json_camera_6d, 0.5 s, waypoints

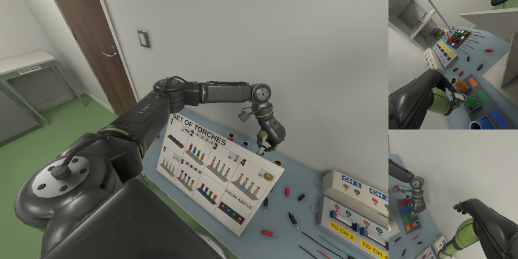R 389 -91 204, 1 69 73, 14 -72 68, 96, tips 15 -12 123, 21 106 124, 4 106 125, -13 107 122, -28 104 102. L 280 72 566, 2 66 75, -69 -53 49, 4, tips 16 -33 124, 16 -59 125, 6 -45 63, -10 -43 56, -22 -41 51. Base. Head 38 47. Camera 621, 0 -68 -73
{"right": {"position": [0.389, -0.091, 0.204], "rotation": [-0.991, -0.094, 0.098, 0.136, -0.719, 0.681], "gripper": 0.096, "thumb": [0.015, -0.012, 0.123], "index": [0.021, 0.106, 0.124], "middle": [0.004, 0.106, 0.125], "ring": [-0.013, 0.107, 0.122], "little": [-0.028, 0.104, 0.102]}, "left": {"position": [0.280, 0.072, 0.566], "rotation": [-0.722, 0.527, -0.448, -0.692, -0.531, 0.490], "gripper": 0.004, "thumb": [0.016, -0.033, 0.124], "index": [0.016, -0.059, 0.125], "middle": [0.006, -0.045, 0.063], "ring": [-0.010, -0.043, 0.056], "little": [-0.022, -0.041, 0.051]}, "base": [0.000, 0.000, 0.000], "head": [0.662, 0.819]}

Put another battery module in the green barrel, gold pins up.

{"right": {"position": [0.389, -0.091, 0.205], "rotation": [-0.989, -0.104, 0.102, 0.145, -0.716, 0.683], "gripper": 0.096, "thumb": [0.015, -0.012, 0.123], "index": [0.021, 0.106, 0.124], "middle": [0.004, 0.106, 0.125], "ring": [-0.013, 0.107, 0.122], "little": [-0.028, 0.104, 0.102]}, "left": {"position": [0.281, 0.088, 0.584], "rotation": [-0.723, 0.526, -0.448, -0.691, -0.531, 0.490], "gripper": 0.000, "thumb": [0.017, -0.048, 0.119], "index": [0.019, -0.044, 0.120], "middle": [0.006, -0.044, 0.063], "ring": [-0.010, -0.043, 0.056], "little": [-0.021, -0.041, 0.052]}, "base": [0.000, 0.000, 0.000], "head": [0.662, 0.819]}
